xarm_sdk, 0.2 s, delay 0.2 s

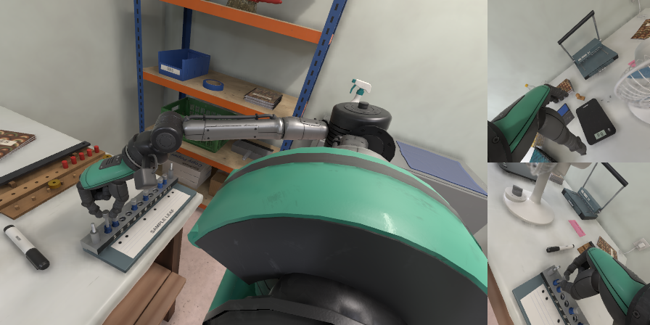R 417 -326 841, 4 2 -100, 89 46 5, 2, tips 15 35 124, 17 58 126, 6 45 64, -10 42 57, -22 41 52. L 516 242 1132, 0 0 -100, -100 0 0, 96, tips 15 12 123, 21 -106 124, 4 -106 125, -13 -107 122, -28 -104 102. Base. Head -72 30. Camera 127 -86 1228, 15 -82 -55, -93 -31 21
right.set_servo_cartesian([416.8, -325.9, 841.4, 177.3, -0.2, 117.4])
right.set_gripper_position(14)
right.move_thumb(15.3, 34.6, 124.2)
right.move_index(16.7, 57.6, 125.7)
right.move_middle(6.5, 44.7, 64.0)
right.move_ring(-10.4, 42.4, 56.8)
right.move_little(-21.7, 41.2, 52.0)
left.set_servo_cartesian([515.7, 241.7, 1132.1, -179.8, 0.0, -90.0])
left.set_gripper_position(850)
left.move_thumb(15.1, 12.0, 123.1)
left.move_index(21.1, -105.7, 124.2)
left.move_middle(4.0, -106.2, 125.3)
left.move_ring(-12.5, -106.9, 121.5)
left.move_little(-28.1, -104.4, 102.2)
base.move(0.0, 0.0, 0.0)
head.move(-71.9, 30.0)

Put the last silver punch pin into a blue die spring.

right.set_servo_cartesian([416.4, -325.5, 831.3, 177.3, -0.2, 117.4])
right.set_gripper_position(2)
right.move_thumb(16.1, 43.8, 121.6)
right.move_index(17.4, 49.4, 122.7)
right.move_middle(6.4, 44.7, 63.8)
right.move_ring(-10.1, 42.3, 56.9)
right.move_little(-21.1, 40.7, 52.4)
left.set_servo_cartesian([515.7, 241.8, 1132.1, -179.8, 0.0, -90.0])
